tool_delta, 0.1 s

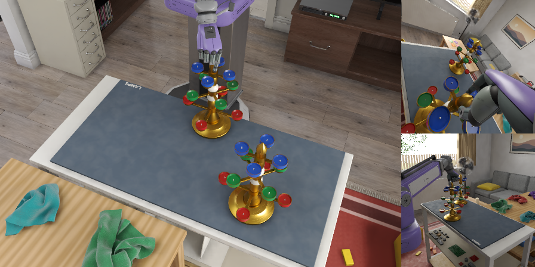R 46 853 1041, -1 100 1, 16 1 -99, 11, tips 15 25 122, 15 69 123, 7 33 70, -8 29 64, -17 31 57. Base. Camera 1163, 0 76 65, 100 0 0

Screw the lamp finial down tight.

R500500500499500444504t500498500i500503500m500500502r500500501l500500501 B500500500
